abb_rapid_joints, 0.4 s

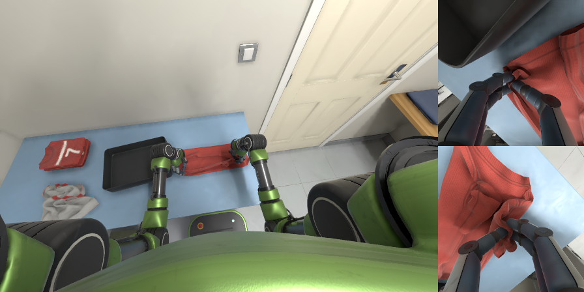R joints -4 -10 113 -156 76 -35, 424 -155 892, -11 0 -99, -76 -64 8, 0, tips 0 -12 144, 12 1 145, -12 1 146. L joints -5 -5 101 21 -78 152, 416 153 846, -31 0 -95, 78 -57 -25, 0, tips 0 10 145, 12 -3 147, -12 -4 146. Torso joints 716. Base. Head -8 62. Camera 96 -9 1703, 46 -7 -88, -14 -99 0
T_ROB_R: MoveAbsJ [-3.5,-10.0,112.6,-156.3,76.0,-35.2], vmax, fine, tool0;
T_ROB_R: g_MoveTo 0.0;
T_ROB_R: Set_thumb [0.0,-11.6,143.7];
T_ROB_R: Set_index [11.5,0.9,145.0];
T_ROB_R: Set_middle [-11.5,1.4,146.5];
T_ROB_L: MoveAbsJ [-4.5,-5.0,100.5,20.7,-77.9,152.0], vmax, fine, tool0;
T_ROB_L: g_MoveTo 0.0;
T_ROB_L: Set_thumb [0.0,9.9,144.9];
T_ROB_L: Set_index [11.5,-3.5,147.1];
T_ROB_L: Set_middle [-11.5,-3.6,146.1];
Set_torso [716.2];
Set_base [0.0,0.0,0.0];
Set_head [-8.1,62.0];

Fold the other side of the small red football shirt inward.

T_ROB_R: MoveAbsJ [-3.2,-1.5,101.1,-156.1,78.3,-34.4], vmax, fine, tool0;
T_ROB_R: Set_thumb [0.0,14.2,128.8];
T_ROB_R: Set_index [11.5,-18.1,133.3];
T_ROB_R: Set_middle [-11.5,-21.9,132.2];
T_ROB_L: MoveAbsJ [-4.4,-4.4,99.9,20.8,-77.9,151.8], vmax, fine, tool0;
T_ROB_L: Set_thumb [0.0,-19.2,126.8];
T_ROB_L: Set_index [11.5,21.7,132.0];
T_ROB_L: Set_middle [-11.5,18.9,133.3];
Set_base [0.1,-0.2,0.0];
